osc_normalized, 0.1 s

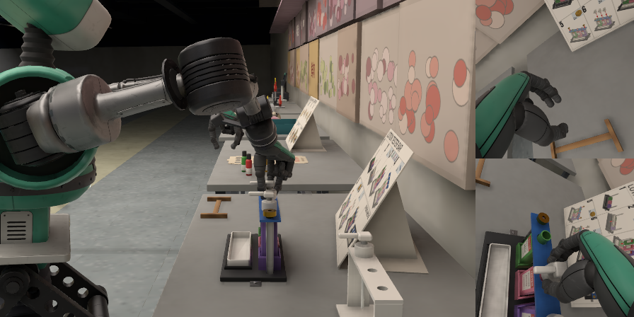R 510 19 1011, -2 3 -100, 75 66 1, 26, tips 15 26 124, 23 65 125, 7 67 125, -10 43 56, -22 42 51. L 522 406 1065, 0 0 -100, -98 21 0, 34, tips 15 -22 124, 23 -71 125, 6 -71 125, -10 -41 66, -22 -40 59. Base. Camera 83 -1092 1297, 30 94 -17, 95 -31 -1

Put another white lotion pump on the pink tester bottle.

[0.000, 0.000, 0.000, 0.000, 0.000, 0.000, 0.78, 0.000, 0.018, -0.007, 0.001, -0.009, 0.003, -0.001, -0.011, -0.005, 0.000, 0.000, 0.000, 0.000, 0.000, 0.000, 0.000, 0.000, 0.000, 0.000, 0.000, 0.000, 0.29, 0.000, 0.000, 0.000, 0.000, 0.000, 0.000, 0.000, 0.000, 0.000, 0.000, 0.000, 0.000, 0.000, 0.000, 0.000, 0.000, 0.000, 0.000]
